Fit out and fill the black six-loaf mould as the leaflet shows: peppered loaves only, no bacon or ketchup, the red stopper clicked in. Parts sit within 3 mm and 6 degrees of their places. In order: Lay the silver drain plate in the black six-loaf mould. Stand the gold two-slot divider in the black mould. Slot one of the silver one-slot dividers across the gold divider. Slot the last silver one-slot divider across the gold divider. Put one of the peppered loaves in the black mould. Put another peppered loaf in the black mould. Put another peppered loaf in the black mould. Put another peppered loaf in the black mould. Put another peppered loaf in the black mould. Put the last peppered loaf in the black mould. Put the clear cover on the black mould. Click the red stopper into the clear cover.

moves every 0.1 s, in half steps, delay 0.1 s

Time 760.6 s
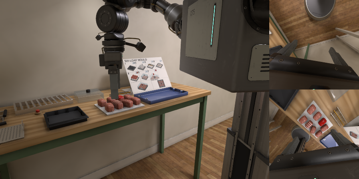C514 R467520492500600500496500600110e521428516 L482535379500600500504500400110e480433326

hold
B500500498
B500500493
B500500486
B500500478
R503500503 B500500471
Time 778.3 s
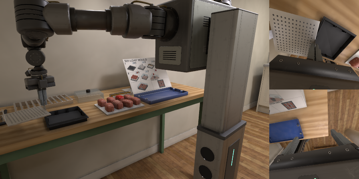C514 R605520595500600500580500560110e654428564 L390563436500600500565500576002e421476388

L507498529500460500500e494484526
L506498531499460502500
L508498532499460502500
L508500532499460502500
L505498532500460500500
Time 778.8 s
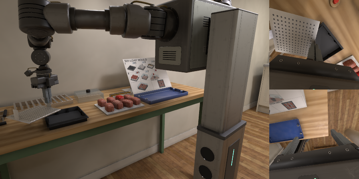C514 R605520595500600500580500560110e655428564 L391563443500600500537500593002e420474394

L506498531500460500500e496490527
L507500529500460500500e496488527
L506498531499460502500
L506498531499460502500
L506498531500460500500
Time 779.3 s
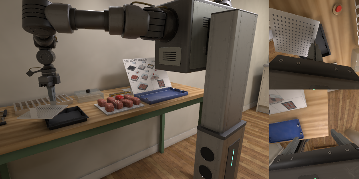C514 R605520595500600500580500560110e654429564 L393563451500600500502500600002e419473400

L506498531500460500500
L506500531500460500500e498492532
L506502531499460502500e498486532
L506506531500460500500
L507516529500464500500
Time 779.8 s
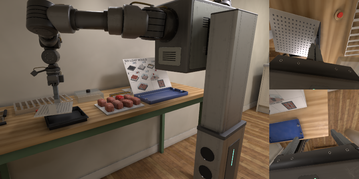C514 R605520594500600500580500560110e655429564 L394563459499600500466500594002e418472407

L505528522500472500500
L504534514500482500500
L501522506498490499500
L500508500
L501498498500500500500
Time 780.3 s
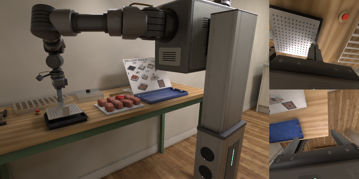C514 R605520595500600500580500560110e655429564 L395569464499600500446500584002e418476413

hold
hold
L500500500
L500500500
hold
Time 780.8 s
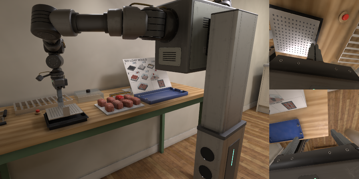C514 R605520595500600500580500560110e655429564 L395569464499600500446499584002e418476412

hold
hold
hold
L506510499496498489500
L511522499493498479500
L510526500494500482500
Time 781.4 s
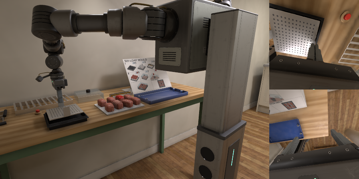C514 R605520594500600500580500560110e654429564 L396571464504600499445503584002e418476414

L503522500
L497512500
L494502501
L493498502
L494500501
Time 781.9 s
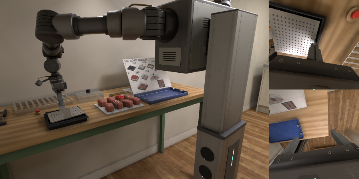C514 R605520594500600500580500560110e655429564 L396575464509600497446508584002e418479419

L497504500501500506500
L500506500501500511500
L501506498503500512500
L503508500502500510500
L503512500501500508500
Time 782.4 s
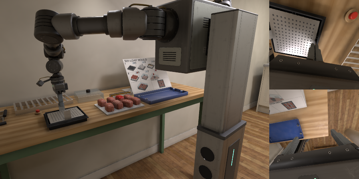C514 R605520594500600500580500560110e655429564 L396576464503600498445503584002e418479416

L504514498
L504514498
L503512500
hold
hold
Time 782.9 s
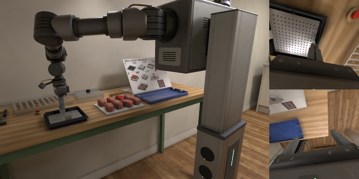C514 R605520595500600500580500560110e655429564 L397579464500600499445501584002e418481415

hold
L501500498500500500512
hold
hold
hold
hold
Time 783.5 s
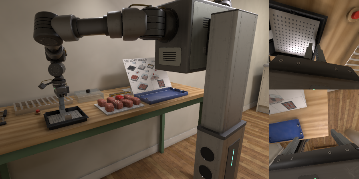C514 R605520595500600500580500560110e655429564 L397580464500600499445501584014e418481415

hold
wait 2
L500486500
L500462500
L515444517
L542444544
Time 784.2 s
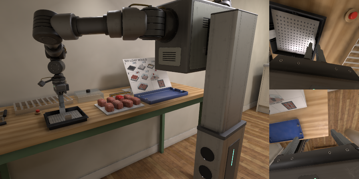C514 R605520595500600500580500560110e655429564 L397575464500600499445501584014e418480414

L567458567e500476541
L578478578e502486558
L582492586e505496571
L582500586e510492583
L580498585e514482585
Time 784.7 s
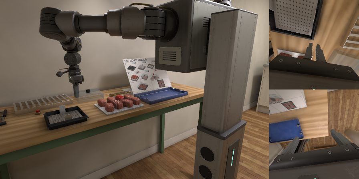C514 R605521595500600500580500560110e655429564 L415568482499600499445501584014e418475425

L582498584e518486586
L585500583501502498500e524500586
L583500585e530502588
L582500586
L580500585
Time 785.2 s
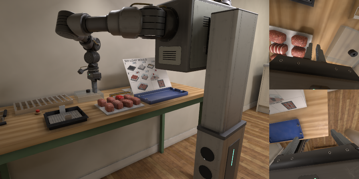C514 R605520595500600500580500560110e654428564 L436567504500600499446501584014e424474448

L583500585e545498590
L583500582e554488589
L583498585502500501500e560490589
L583500585e565500585
L582502584
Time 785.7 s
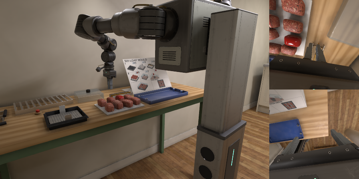C514 R605520595500600500580500560110e654429564 L457567526500600500446500584014e437473472

L578514578
L566518568501502498500
L546526548
L524524527
L508512509
